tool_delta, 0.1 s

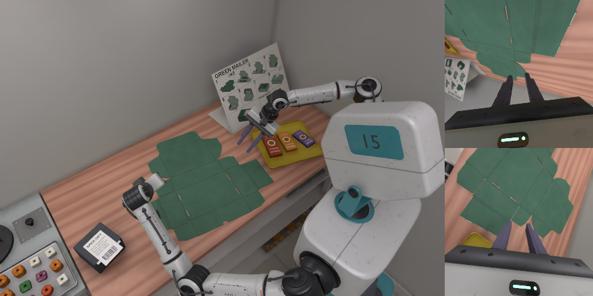R 89 995 914, -45 89 -6, -75 -34 57, 40. L -254 977 707, 0 71 71, -77 45 -45, 34. Base. Camera 1108, 0 74 67, 100 0 0

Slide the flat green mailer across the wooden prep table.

R493505526500500500500 L505510529500500500500
